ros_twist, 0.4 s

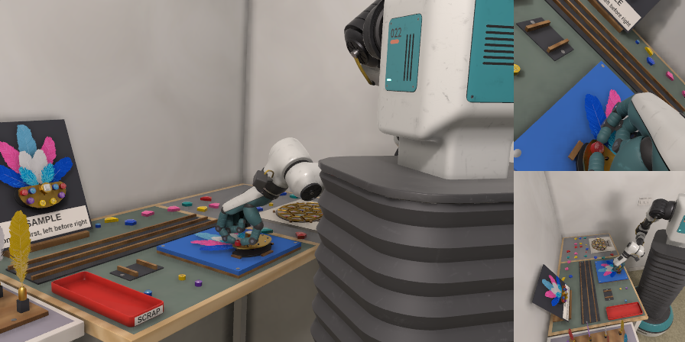R 225 -336 36, 0 0 -100, 74 -67 0, 4, tips 18 32 107, 19 59 108, 6 44 68, -10 41 60, -21 41 54. Base. Camera 499 686 391, -29 -94 -18, -96 28 4

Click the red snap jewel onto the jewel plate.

twist: {linear: {x: 0.002, y: 0.000, z: 0.030}, angular: {x: 0.00, y: 0.00, z: 0.00}}
gripper: {position: 0.009}
thumb: {thumb_x: 0.000, thumb_y: -0.005, thumb_z: 0.000}
index: {index_x: -0.003, index_y: 0.009, index_z: 0.001}
middle: {middle_x: 0.000, middle_y: -0.003, middle_z: 0.010}
ring: {ring_x: 0.000, ring_y: 0.000, ring_z: 0.005}
little: {little_x: 0.000, little_y: 0.000, little_z: 0.000}
cmd_vel: {linear: {x: 0.000, y: 0.000}, angular: {z: 0.000}}
